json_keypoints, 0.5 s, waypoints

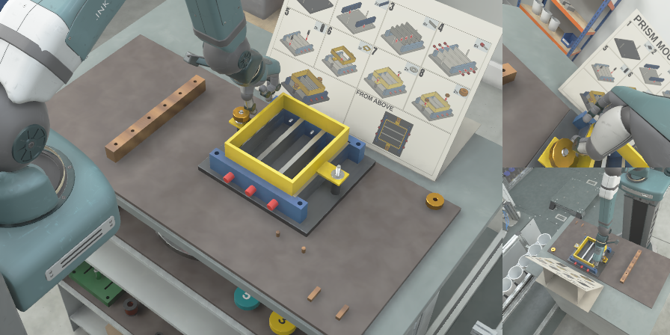R 590 33 83, -1 -1 -100, 100 5 -1, 16, tips 17 28 123, 15 75 125, 6 44 74. Base. Camera -243 -624 1079, 52 42 -74, 63 -78 0
{"arm": {"points": [590.7, 33.8, 203.2, 571.9, 32.1, 83.4, 607.9, 33.7, 83.1], "thumb": [17.0, 28.3, 122.9], "index": [14.9, 74.8, 125.0], "middle": [6.2, 43.8, 74.0]}, "base": [0.0, 0.0, 0.000]}

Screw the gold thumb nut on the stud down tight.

{"arm": {"points": [557.3, 37.9, 202.5, 532.3, 35.5, 82.6, 580.8, 38.5, 82.3], "thumb": [10.9, 15.0, 124.2], "index": [14.8, 74.6, 125.0], "middle": [6.2, 43.9, 74.2]}, "base": [-0.1, -0.3, 0.000]}
